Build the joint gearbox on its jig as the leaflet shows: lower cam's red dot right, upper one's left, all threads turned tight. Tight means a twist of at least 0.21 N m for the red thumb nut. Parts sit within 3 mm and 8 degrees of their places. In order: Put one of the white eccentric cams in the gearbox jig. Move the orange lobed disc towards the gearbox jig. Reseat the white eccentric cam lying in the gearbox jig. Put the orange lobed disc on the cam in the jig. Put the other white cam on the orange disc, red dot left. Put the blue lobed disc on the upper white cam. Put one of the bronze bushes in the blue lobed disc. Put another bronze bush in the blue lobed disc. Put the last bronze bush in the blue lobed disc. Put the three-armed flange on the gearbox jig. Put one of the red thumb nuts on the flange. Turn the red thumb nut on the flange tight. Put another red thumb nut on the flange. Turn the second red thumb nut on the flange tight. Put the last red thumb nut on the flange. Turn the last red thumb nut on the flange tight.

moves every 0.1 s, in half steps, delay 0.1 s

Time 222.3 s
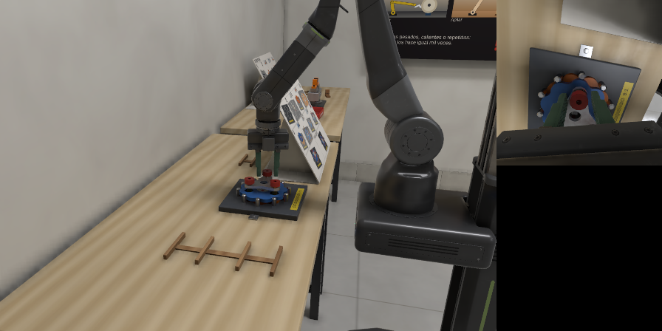C521 R514611516500600501599500512038e556473492

R502500500500386498500
R500500500500386500500
R500498500500386500500
R502498500500386498500
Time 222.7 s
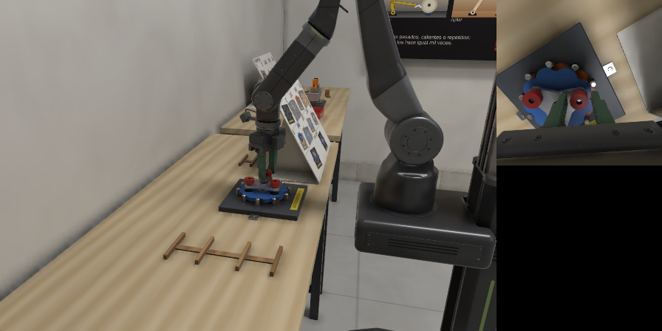C521 R514611516500600501554499584038e556473492

R502500498500384498500
R502500498500384500500
R502500500500386500500
R502498500500386500500
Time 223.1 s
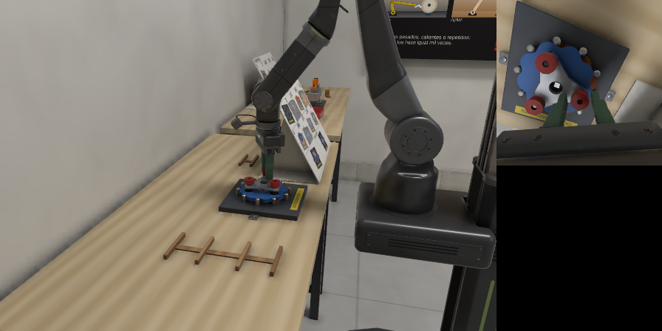C521 R514611516500600501470500595038e556473492

R500498500500386500500
R502498500500386498500
R502500500500386498500
R500500500500386500500
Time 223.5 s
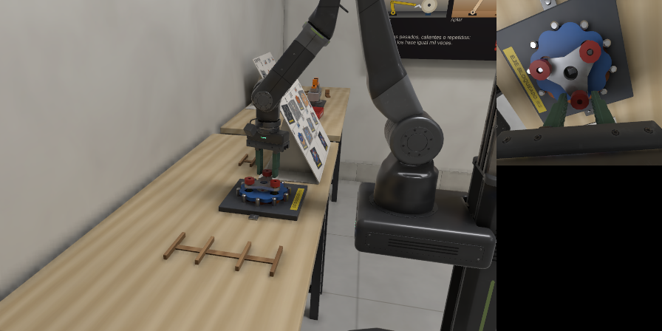C521 R514611516501600500408501539038e556473492

R500500500500386500500
R502498500500386500500
R502498500500386500500
R502500500500394500482
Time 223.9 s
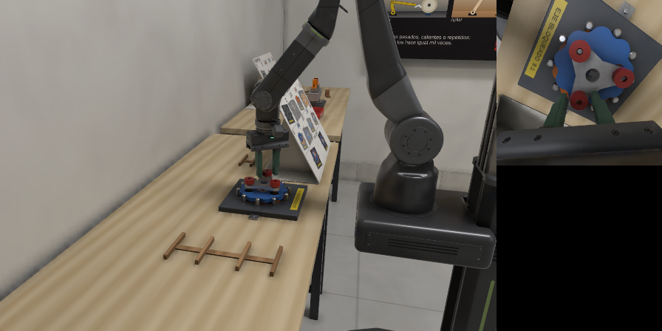C521 R514611516501600500411501455038e556473492

R502500500500434500500
R502498500500476500500
hold
R502498500
